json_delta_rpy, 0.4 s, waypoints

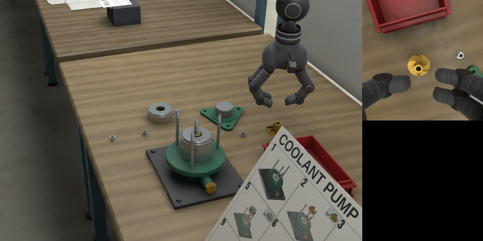R 358 -1023 90, 0 1 -100, 6 100 1, 31, tips 0 -28 158, 15 26 160, -15 26 160. Base. Camera -749 -729 752, 84 -3 -54, -3 -100 1

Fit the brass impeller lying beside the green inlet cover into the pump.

{"arm": {"position": {"x": 5.8, "y": -8.0, "z": -37.9}, "rotation": {"roll": -0.8, "pitch": -0.2, "yaw": 0.1}, "thumb": {"thumb_x": 0.0, "thumb_y": -0.2, "thumb_z": 0.0}, "index": {"index_x": 0.0, "index_y": 0.4, "index_z": 0.2}, "middle": {"middle_x": 0.0, "middle_y": 0.4, "middle_z": 0.2}}}
